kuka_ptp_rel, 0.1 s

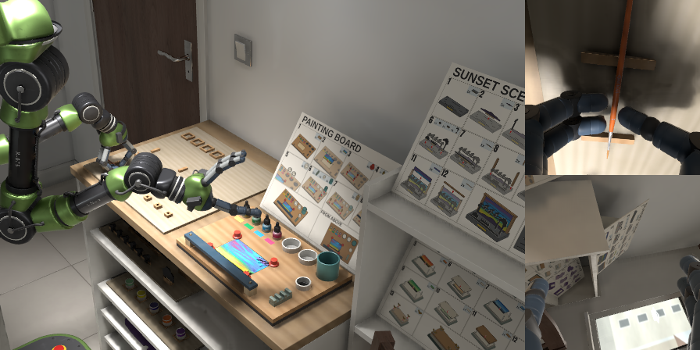R joints 46 -19 141 1 -58 -1, 397 -549 1130, 68 -69 24, -17 17 97, 126, tips 0 -75 146, 12 74 147, -12 74 147. L joints -11 -12 121 -4 -68 -166, 441 148 839, 0 -9 -100, 100 2 0, 9, tips 0 14 129, 12 -13 131, -12 -12 131. Torso joints 621. Base. Camera -439 -1596 1952, 55 66 -51, 77 -64 1

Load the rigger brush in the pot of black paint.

L: GRIP(13.7)
